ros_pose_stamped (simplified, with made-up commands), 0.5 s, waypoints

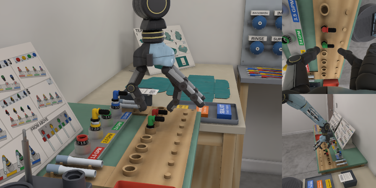R 668 -185 89, -6 3 -100, -93 36 7, 57, tips 0 -41 176, 30 123 158, 0 39 178, -30 125 157. Camera 844 692 375, -14 -95 -28, -99 15 0
pose: {position: {x: 0.6681, y: -0.1848, z: 0.0893}, orientation: {x: 0.565, y: -0.824, z: -0.028, w: 0.017}}
gripper: {position: 0.0566}
thumb: {thumb_x: 0.0000, thumb_y: -0.0410, thumb_z: 0.1755}
index: {index_x: 0.0303, index_y: 0.1233, index_z: 0.1584}
middle: {middle_x: 0.0000, middle_y: 0.0389, middle_z: 0.1778}
ring: {ring_x: -0.0303, ring_y: 0.1245, ring_z: 0.1570}

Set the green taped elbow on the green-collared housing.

pose: {position: {x: 0.6691, y: -0.1858, z: 0.0551}, orientation: {x: 0.562, y: -0.827, z: -0.025, w: 0.021}}
thumb: {thumb_x: 0.0000, thumb_y: -0.0411, thumb_z: 0.1757}
index: {index_x: 0.0303, index_y: 0.1250, index_z: 0.1571}
middle: {middle_x: 0.0000, middle_y: 0.0388, middle_z: 0.1778}
ring: {ring_x: -0.0303, ring_y: 0.1243, ring_z: 0.1570}
